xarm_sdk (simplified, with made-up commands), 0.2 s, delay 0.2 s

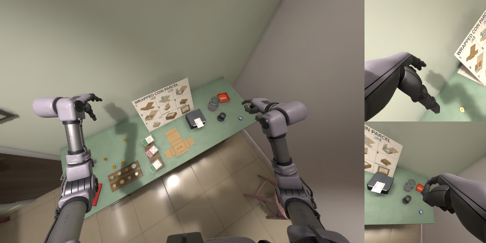R 489 -385 1255, 0 0 -100, 100 0 0, 0, tips 33 78 94, 26 110 121, 5 40 64, -11 38 58, -27 36 55. L 592 425 1255, 0 0 -100, -100 0 0, 96, tips 15 12 123, 26 -105 124, 5 -106 125, -16 -106 122, -40 -102 103. Base. Camera 219 -6 1834, 40 -4 -91, -9 -100 0
right.set_servo_cartesian([488.6, -385.1, 1254.9, 180.0, 0.0, 90.0])
right.set_gripper_position(0)
right.move_thumb(33.0, 78.2, 94.4)
right.move_index(26.5, 110.4, 121.4)
right.move_middle(5.0, 40.2, 63.9)
right.move_ring(-11.2, 37.7, 58.4)
right.move_little(-26.9, 36.3, 54.5)
left.set_servo_cartesian([592.1, 424.5, 1254.9, 180.0, 0.0, -90.0])
left.set_gripper_position(850)
left.move_thumb(15.0, 12.0, 123.1)
left.move_index(25.9, -105.4, 124.4)
left.move_middle(5.0, -106.2, 125.3)
left.move_ring(-16.1, -106.3, 121.7)
left.move_little(-39.7, -102.0, 103.2)
base.move(0.0, 0.0, 0.0)

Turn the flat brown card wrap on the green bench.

right.set_servo_cartesian([489.1, -385.1, 1255.0, 180.0, 0.0, 90.0])
right.move_thumb(33.1, 77.6, 94.9)
right.move_index(26.3, 109.8, 121.0)
right.move_middle(5.0, 40.2, 63.8)
right.move_ring(-11.1, 37.7, 58.3)
right.move_little(-26.6, 36.4, 54.9)
left.set_servo_cartesian([592.5, 424.6, 1255.1, 180.0, 0.0, -90.0])
base.move(14.8, -3.5, -2.3)
